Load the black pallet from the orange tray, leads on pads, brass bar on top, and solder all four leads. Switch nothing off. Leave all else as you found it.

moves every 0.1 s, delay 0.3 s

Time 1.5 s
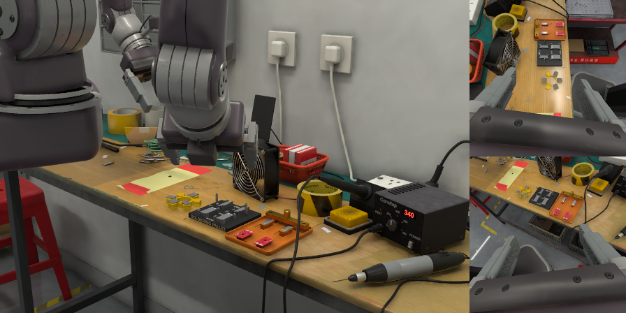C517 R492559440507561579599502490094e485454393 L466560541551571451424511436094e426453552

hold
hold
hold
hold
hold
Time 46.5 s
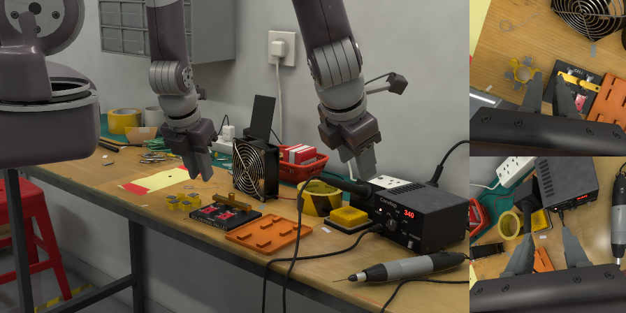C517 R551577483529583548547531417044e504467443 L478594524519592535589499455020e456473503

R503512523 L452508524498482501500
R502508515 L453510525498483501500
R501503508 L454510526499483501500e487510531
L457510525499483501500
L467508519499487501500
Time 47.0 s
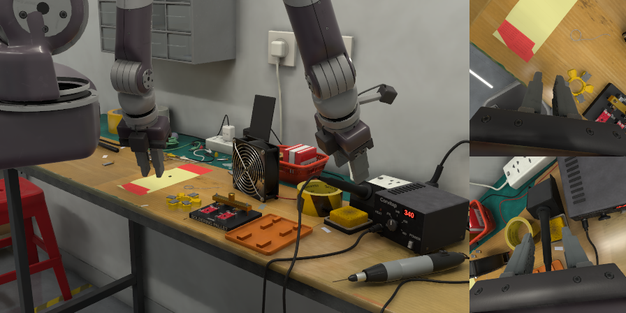C517 R553584497529583548548531418044e505476452 L453597536506593535599499485020e446474515

L478505513500492501500
L489502507500496501500
R499500499 L496500502
hold
hold
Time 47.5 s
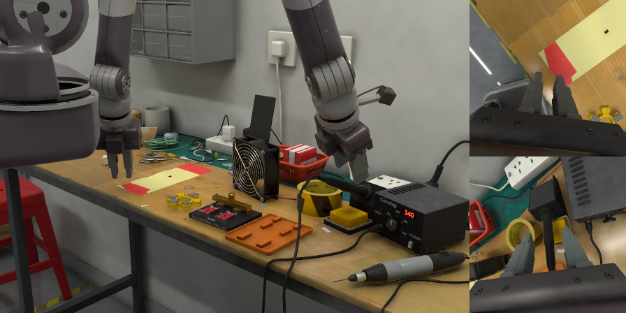C517 R553584498529583548548531418044e505476453 L438601546498594534600500505020e440478527

hold
hold
R499499499
L500499498
hold
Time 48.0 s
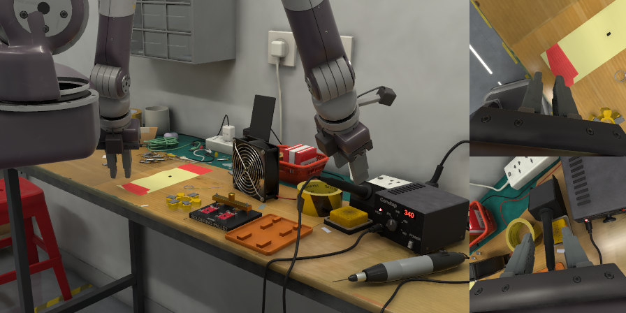C517 R553584498529583548548531418044e505477453 L438601546498594534600500505020e441478527

hold
R499499499 L499500500
hold
hold
R500503502500501500500
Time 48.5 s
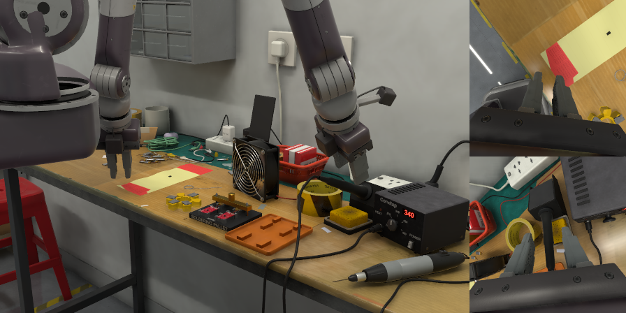C517 R553584497529583548548531418044e505477453 L438601546498594534600500505020e441478526

R501508505
R502514507500502500500
R503517510501503500500
R503517510
R504514508500501500500
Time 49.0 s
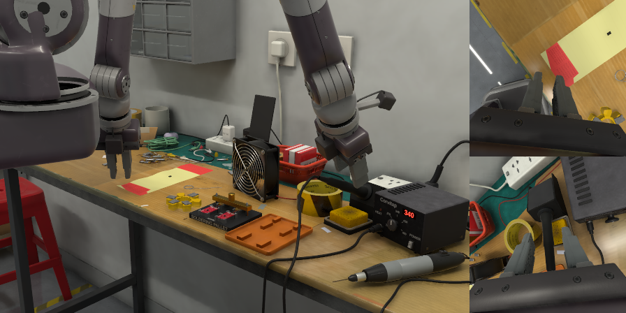C517 R554588499530583547546531417044e506480454 L438601546498594534600500505020e441478527

R504511506500501499500
R503510506
hold
R500501501
hold
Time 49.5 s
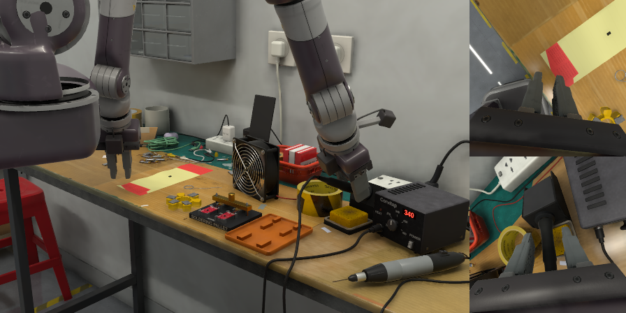C517 R556596504531583547544531416044e507488457 L438601546498594534600500505020e441478527

hold
R499499499500500500460
R499499499500500500460
R499499499500500500460
hold
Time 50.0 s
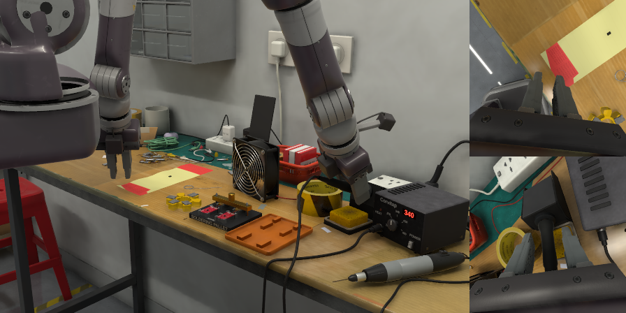C517 R556597504531583547544531416044e507490458 L438601546498594534600500505020e441478527

hold
R499499500500500500467
hold
hold
hold
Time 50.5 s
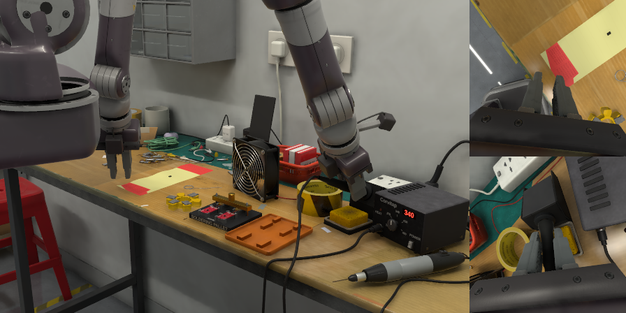C517 R556597504531583547544531416022e507490458 L438601546498594534600500505020e441478527

hold
R499498500498500503500
R498495499496500506500
R493491494496500506500
R487487489497500504500
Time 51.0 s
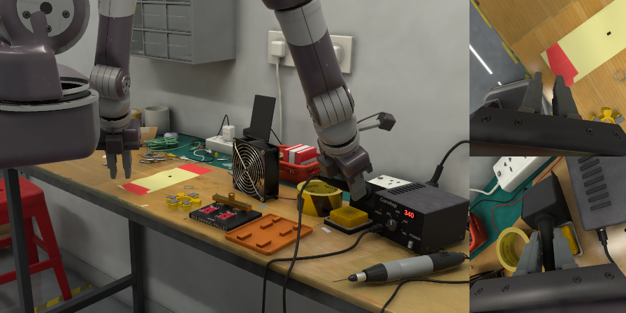C517 R556597504529584546544531416021e507489458 L438601546498594534600500505020e441478527

R480483485498500502500
R474481482
R472481480
R471482480
R470483482500497500500
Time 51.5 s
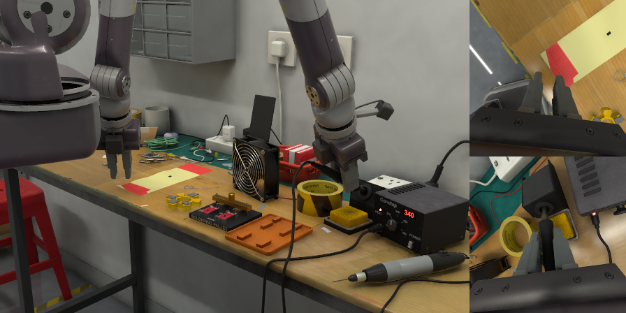C517 R549589499524588542542529414021e505478456 L438601546498594534600500505020e441478527

R470484484499493500500
R470488490499488500500
R471493495499484500500
R473496498499482500500
R474497498499482500500
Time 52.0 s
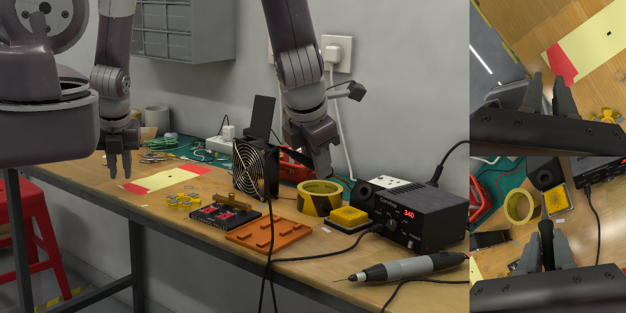C517 R535581491522588543548529417021e499468452 L438601546498594534600500505020e441478527

R474496499499482500500
R473496499499482499500
R473496502499482499500
R472498506499482499500
R472499511499482499500
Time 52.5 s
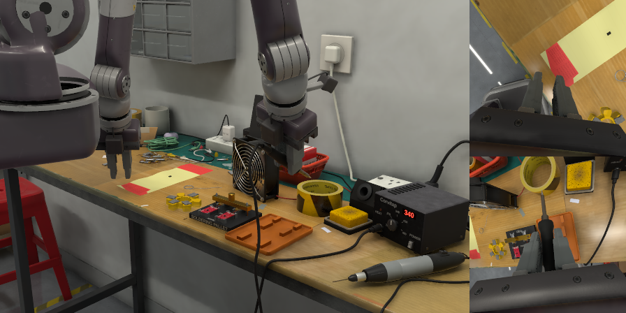C517 R520579490507589546574526439021e495462451 L438601546498594534600500505020e441478527

R470500517499482500500
R469502525499483500500
R469505531499483499500
R470506536499484499500
R471506539499485500500
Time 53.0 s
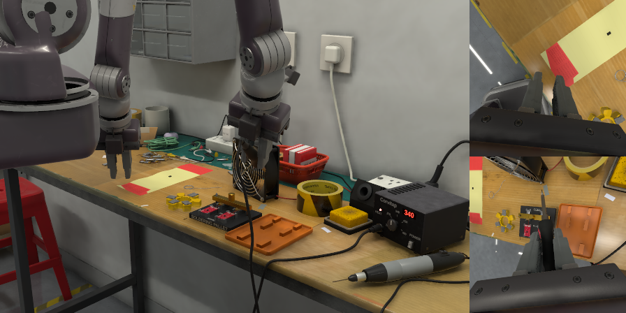C517 R504579498492590544591524466021e490462458 L438601546498594534600500505020e441478527

R472506540499486500500
R472506540499486499500
R472506540499486499500
R473507538499487499500
R478511532500489500500
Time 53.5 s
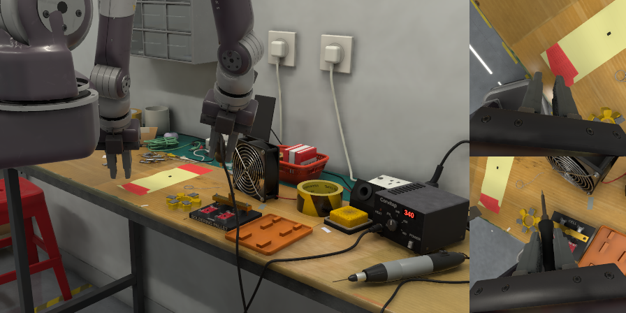C517 R489583519482591537597522493021e482467473 L438601546498594534600500505020e441478527

R484515523500492500500
R492516512
R498515503
R500509499
hold
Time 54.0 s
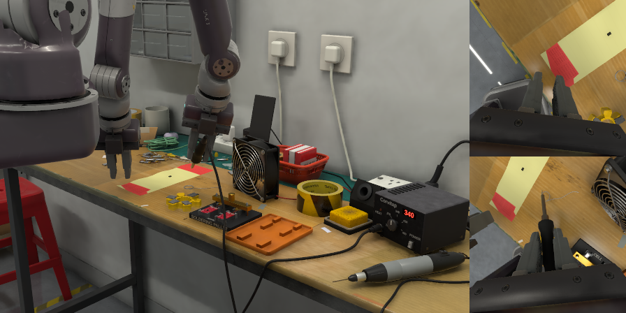C517 R479589534476592531597522510021e476476483 L438601546498594534600500505020e441478527

hold
hold
hold
R501499499
hold
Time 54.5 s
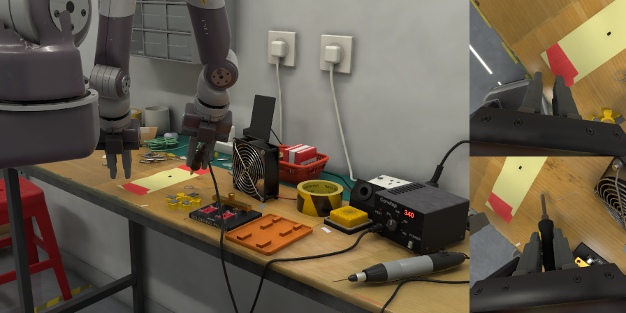C517 R479593534476592532597522510021e476480485 L438601546498594534600500505020e441478527

hold
hold
hold
R500502494
R500507488
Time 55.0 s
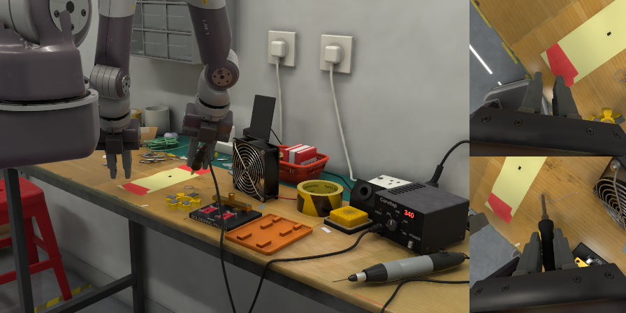C517 R479593534476592532597522510021e477480484 L438601546498594534600500505020e441478527

R500510485
R499511485
R498510490
R499507496
R499504499
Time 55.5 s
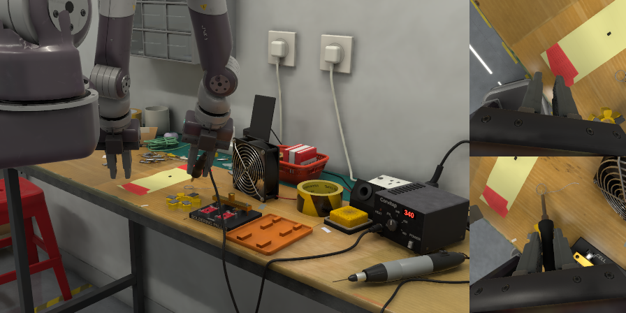C517 R479596530476592532597522510021e478481484 L438601546498594534600500505020e441478527

R499501500
R499499501
hold
hold
R500499500
